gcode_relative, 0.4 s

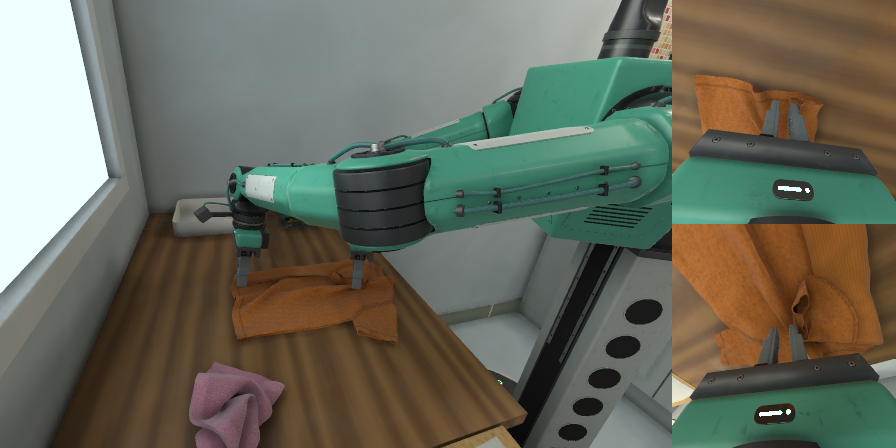R 472 90 816, -1 12 -99, 10 -99 -12, 16. L 719 149 816, 8 17 -98, 46 -88 -12, 14. Base. Camera 463 706 1227, 10 -91 -41, -99 -14 8

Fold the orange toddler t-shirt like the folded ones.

T1 G91 G1 X-12.5 Y28.6 Z20.4 A-3.1 B-0.4 C-2.5 S18.5
T2 G91 G1 X-12.2 Y24.1 Z19.5 A-2.6 B-1.4 C0.0 S16.1
